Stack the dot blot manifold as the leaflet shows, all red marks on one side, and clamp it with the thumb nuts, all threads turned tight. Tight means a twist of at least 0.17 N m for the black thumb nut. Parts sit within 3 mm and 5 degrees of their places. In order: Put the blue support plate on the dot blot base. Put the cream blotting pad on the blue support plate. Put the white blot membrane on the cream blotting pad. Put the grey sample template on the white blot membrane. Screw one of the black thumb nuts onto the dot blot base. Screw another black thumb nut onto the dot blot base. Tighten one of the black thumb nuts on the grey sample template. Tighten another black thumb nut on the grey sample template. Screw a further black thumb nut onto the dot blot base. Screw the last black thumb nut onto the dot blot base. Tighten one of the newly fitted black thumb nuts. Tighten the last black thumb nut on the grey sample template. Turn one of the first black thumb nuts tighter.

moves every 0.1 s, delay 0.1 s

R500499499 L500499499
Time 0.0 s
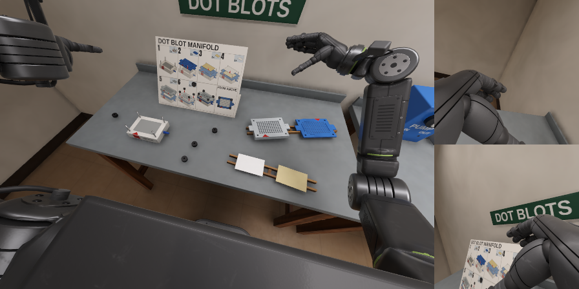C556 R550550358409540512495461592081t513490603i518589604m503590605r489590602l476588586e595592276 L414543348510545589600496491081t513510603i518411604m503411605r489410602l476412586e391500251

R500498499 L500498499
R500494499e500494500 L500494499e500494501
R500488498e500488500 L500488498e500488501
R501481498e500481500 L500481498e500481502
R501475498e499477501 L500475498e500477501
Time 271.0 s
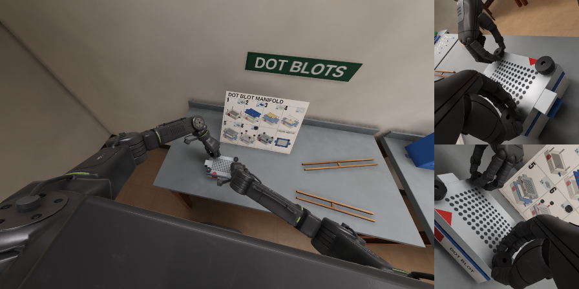C556 R518668320500600500501500600020t513523605i520554606m506556605r492534548l482534543e581618252 L492668347500600500414500551019t515477605i520446605m505444605r492466548l482466544e430596309

R501500499499446500500t500499500i500503500m500503500 L502500500500447501500t499501500i500498500m500497500e460500483
R501500498499435500500t499498500i500503500m500504500 L500501499501436501500t499501499i500497500m500497500
R501499498499433500500t499494500i500506500m500505500r500500502l500500501 L501500498500434499500t499505500i500492500m500495501r500500502l500500501e465509473
R501499498499433501500m500503500l501499504 L502499497501435498500t499505500i500494500m500497501r500501505l500500503e478525463
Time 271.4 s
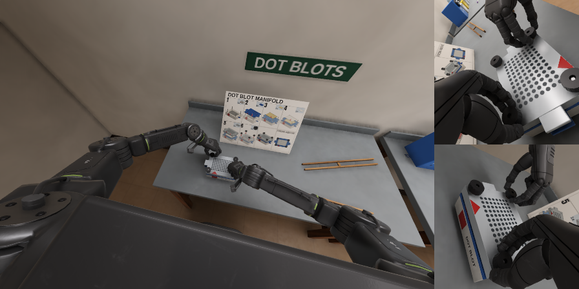C556 R518669319501600500438501578027t513520605i520558606m506561605r492534549l481534544e593606262 L492669347497600499401497486026t514480604i520442605m505440605r492466548l482466544e417596303

R502498499499436501500t500507500i500494500m500495500r500500507l501499506 L502498497501437498500t499501500i500505500m500504500r499501507l500501506
R504498501499440501500t500508500i500494500m499494500 L500498499502438499500i500505500
R504497503500444501500i499494500l500500503 L499498501502441499500i500506500m500505500
R501497502500459502500t500502499i499493499m500499499 L498499501502456500500i499506500m500505500
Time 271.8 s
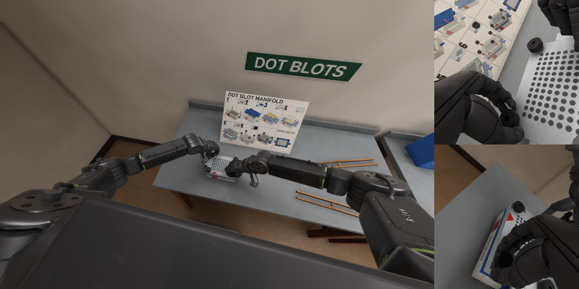C556 R519669319502600500402502517020t513524605i520555606m505558606r492534555l482533550e593589279 L492669346500600498435499424025t513481604i520445605m505443605r491467555l482467550e416608289

R499497500500475503500t499504499i499497499m500498499 L499499501502474500500t500501500m500505500
R499498499500491502500t500508498i499495499m500496499r500500499l500500499 L499500500501491501500i500506500m500501500
R500499499500501501500t500513496i499495498m500495498r500500497l501500498 L499500499501501501500t500498500i500502499m500502499
R500500500500515499500t499511497m500496499 L499500498500515501500t500492499i499503498m500503498r500499499l500500499
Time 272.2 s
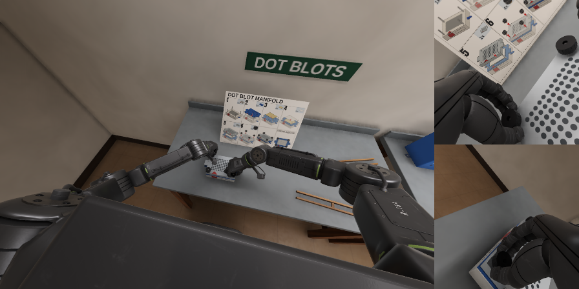C556 R518669320500600500400500497018t514525605i520554606m505556605r492534554l482533549e591590280 L492668347500600500452500412021t513481604i520449606m506445605r491467555l482467550e419612285

R500500500500529499500l501500498 L499500498500529500500t501488498i499505498m499505498r500500497l501500498
R499499499500542499500r500500498l500500498e514505484 L499500498500542500500t501489498m499505498
R499499499500549501500t500511497i499494499m500495499r500500498l500500498 L499500499500550500500i499507498m500507498r500500498l501499498
R499499499501556501500t500512496r500500498l500500498 L499500500499556500500t500491498i499508498r500500498l501500498
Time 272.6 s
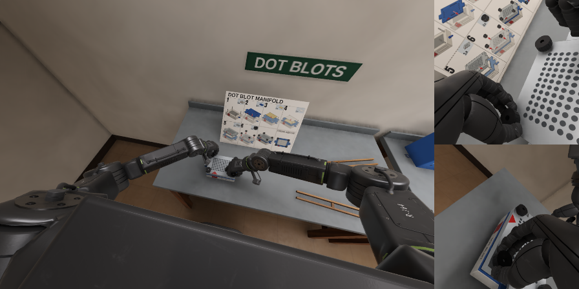C556 R518669319501600499407502537017t513525605i520554605m505556605r492534552l482533546e595591276 L493669346499600500420499440016t513477604i520449605m505446605r491466553l483467548e415605293

R499499500501561501500t501514496i499494498m500494498r499500498l500500498 L498500501499561500500i499507498r500500498
R501499501502565500500r499500498 L498499501500563499500r500500498l500500498
R501499501502566500500t503514496m499494498r500500498l500501498 L499499501500564498500t500490497r500500498l500500498
R502499501502561500500r500501498 L500499501500559498500
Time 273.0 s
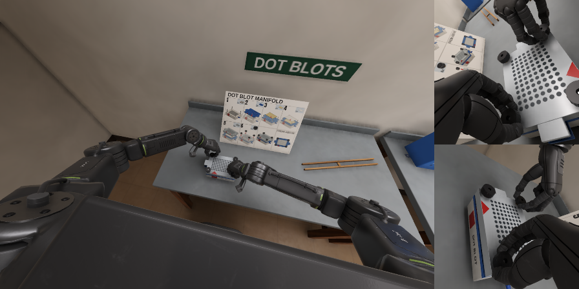C556 R518669320500600499455501589017t512525605i520553605m506556605r492534549l482533544e590609260 L492669347498600500400498507016t514477604i521450605m506447605r491466550l482467545e419597304

R501499500501552500500 L500499501499551499500t499490497r500499498l500499498
R501499500500536499500t501507498i500497499m500497499 L501498500499536499500t499495499i499503499m500503499r500500499l500500499
R501499499500519499500t499500500i500499500m501500500r500499501l500499501 L501498500t499500500i500501500m500499500r500500501l500500501
R501499499500494499500t499499500i500501500m501501500e506496505 L501498500500495500500t499501500i500499500
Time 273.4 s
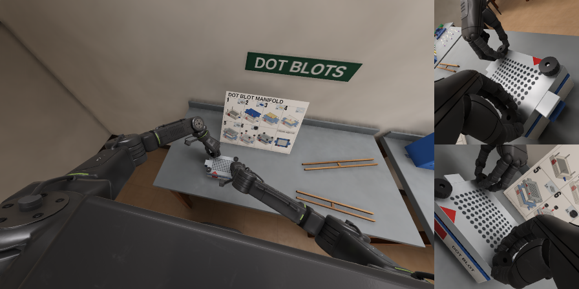C556 R518669320500600500502500600018t513524605i520554605m505556605r492534548l482534544e580618253 L492669347500600499415500552018t515478604i521449606m506447605r492466549l482467544e431597309

R501499499500468500500t499499500i500502500m500502500 L501499500501468501500t499501500i500499500m500498500
R501499499500447500500t499499500i500503500m500503500 L500499500501447501500t499502500i500498500m500498500
R500499498500435500500t499498500i500503500m500504500e542455534 L500499500501436501500t499503500i500498500m500497500
R500499498500433500500t499493499i500506500m500505500r500500502l500500501 L500499498500434499500t499506500i500490499m500494500r500500502l500500501e465507474
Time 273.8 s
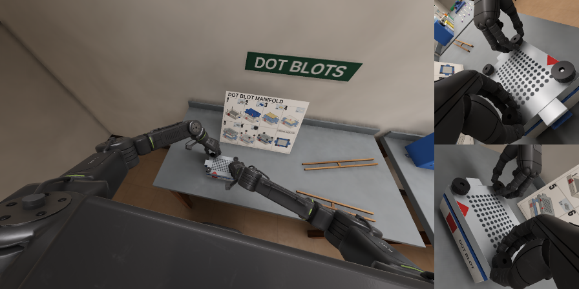C556 R518669320501600500455501589024t513522605i520557605m506559605r492533549l482533544e590609259 L492669347497600500400497506023t514480604i521446606m506444605r492466550l482467545e420598304

R501499498499435501500m500503500 L501499498501436498500t499503500i499490499l501501502e477517469
R502499499499438501500t500507500i500495500m500495500r500500506l500500505 L502499498501439498500t498495500i499501499m499505500r500500505l501500505
R504498501499442501500t500506500i500495500m500495500e495451551 L501498499502442499500t499494500i499500500m499505500
R504497503500445501500i500495500m500495500e485472536 L500498500502443499500t499494500i499499500m500505500
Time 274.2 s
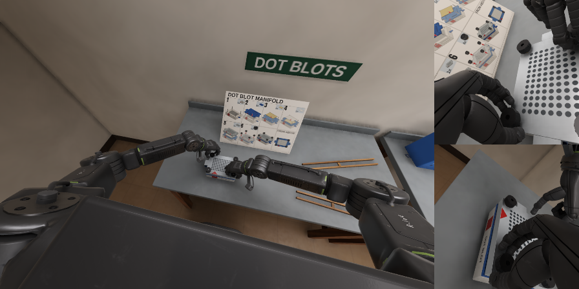C556 R518669319502600500406502535022t512522605i520556605m506558605r492533554l482533548e595591276 L492669346499600499422498438024t513479604i520442605m505444605r492467555l482467550e415605293

R501497502500457502500i499494500m500497500e484491520 L499498500502455499500t500498500m500503500
R499497500500473503500t500502500i499499500m499498500 L499499500501472500500t501496499i500503500m500503499l500500499
Rt501506499i499497499m499497499r500501499 Lt502491498i500507499m500504498r500500498l500500498
R500499499500499501500t501512497i499496498m499496498r500500497l501500498 L500501499500499501500t502488497i500508499m500506497
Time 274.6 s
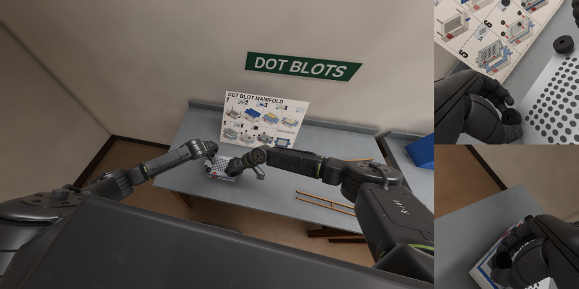C556 R518668320500600500400500497020t513523605i520554606m505556605r492534555l482533550e591589281 L492668347500600499452500412021t513478604i520442605m505445605r492466555l482467550e419612285

R500500499500512499500t500508498i500497499m500498499 L500500499501512501500r500500497l501500498
R500500499500526499500 L500500499500526500500i500503499l501500498
R499499499500539499500t500508498m500498499r500500498l501500498e513502488 L500500499500539500500m499506498r500500498
R499499499500547501500m500497499r500500498 L500500499499547500500t500490498r500500498l500500498
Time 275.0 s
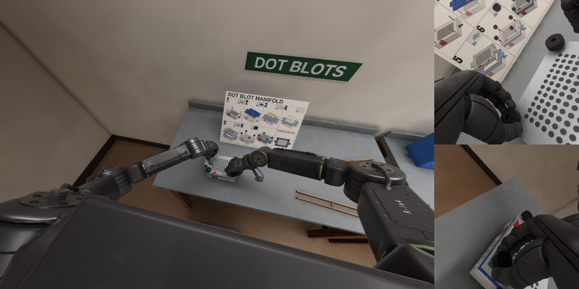C556 R519669320501600500402501520018t512524604i520554605m505556605r492533552l483533547e594587280 L492669347499600500433499426018t514476604i520446604m505446605r492467552l483467547e416608290

R499499499500553501500t501509497i499496499m500496498r500500498l500500498 L500500499500553500500r500500498l500500498
R499499499501559501500t502511497r500500498l500500498 L499500500500558500500t499490497r500500498
R500499500501564500500m500495499r500500498 L499499501500562499500
R501499501502566500500t504512497i500496499m500494499r500500498l500501498 L500499501499563499500r500500498l500500498
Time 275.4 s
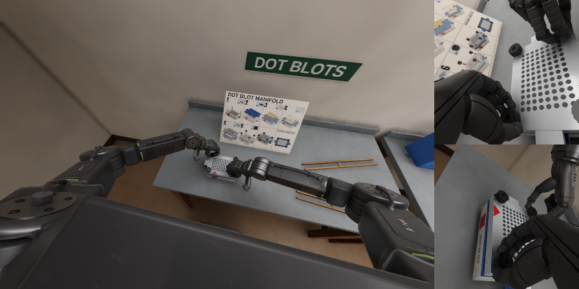C556 R518669319500600498434501576017t511525604i520553605m505556605r492533550l482533545e594602265 L491669347498600500402498483017t515476604i520446604m504446605r492467550l482467545e415597301

R502499501502563500500r500501498 L501499500499561498500
R501499500502554500500 L502499500499553498500t496491498i499503500r500499498l500499498
R501499500501541499500t501508498i499497499m500496498 L502498499499541499500t497494499i499502500m500504499r500499499l500499500
R501499499500524499500t499502500i499499500m500499500r500499501 L502498499499524500500t499499500i500501500m500501500r500500501l500500501
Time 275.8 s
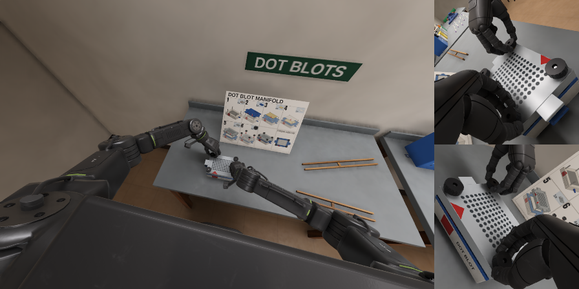C556 R518668320499600500494500600017t513525604i521553605m505556605r492534548l482534544e583616254 L492669347500600500411500545018t515476604i520446604m504446605r492466548l482466543e428597308

R501499499500503499500t499499500i500501500m500501500l500500501 L502498499500504500500t500501500i500499500m500499500
R501498499500476499500t499499500i500502500m500502500e520485510 L502499499500476501500i500498500m500498500
R501499498500453500500t499499500i500502500m500503500 L501500498500453501500t499501500i500497500m500498500
R500499498500439500500t499498500i500503500m500503500 L500500498500440501500t499502500i500497500m500497500
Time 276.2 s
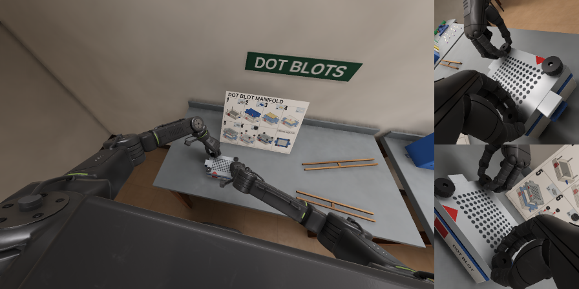C556 R518668320501600500479500598022t512522605i520555605m506558605r492533549l482534544e586613256 L492669347499600500405499530022t516478604i520444604m504444605r492467550l482467545e425597306

R501500498499435501500t500495499i500506500m500505500r500500501l500500501e536451540 L500500497500436500500t500503500m500497500
R501499498499437501500t500495499m500503500r500500503l500500502 L501499497500438499500t500503500m500496500r500500501l500500501e473512472
R502499499499439501500t501502500i500499500m500498500r499501506l500499505 L502498497501440498500t497499500i500498501m501501500r500500506l500501505
R503498500499443501500t501505500i500495500m500495500 L501498498501443498500t497495500i500502501m501504500
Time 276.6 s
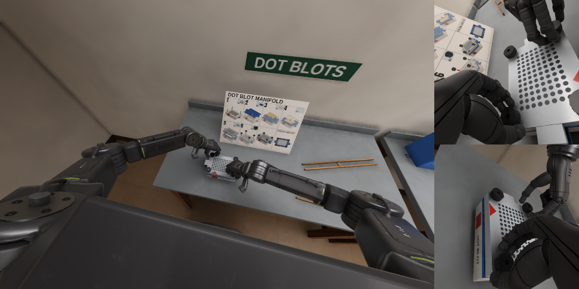C556 R517669319501600499418501557030t512518604i520560605m506561605r492533552l482533547e595596271 L492669347498600499409498459027t515481604i520442605m505441605r492467551l482467546e414600297

R504498502500447501500m500495500 L501498499502445499500
R503497503500452501500t500505500i499495500m500495500r500500501 L499499500502449500500t499495500i500505500m500505500
R500497501500465502500t500499500i500495500m500499500 L499499501502463500500t500501500i500505500m500500499
R499498500500479502500t500499500i500499500m500498499 L499500500501478500500i500505500
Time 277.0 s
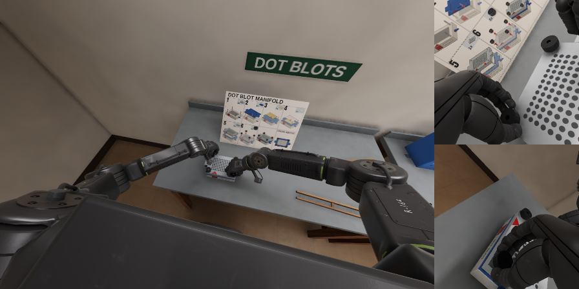C556 R519669320501600500400501503020t513523605i520555606m506557606r491534555l482533550e592587282 L492669347500600499447499415020t512477605i520446605m506443606r492467555l482468550e418611286

R499499499500493501500t500504499i499498499m500497499 L499500500501492501500t500501500i500505500m500500499
R500500499500502500500t500510497i499496498m499495498r500500498l501501498 L499500499500502501500t500495499i500501499m500503499
R500500500500516499500t501512497i499495498m499494498 L499500499500516501500t501491498i499503498m500505499r500499498l501499499
R501500500500530499500r500500497 L499500498500530500500t501492499i499502499r500500497l501499498
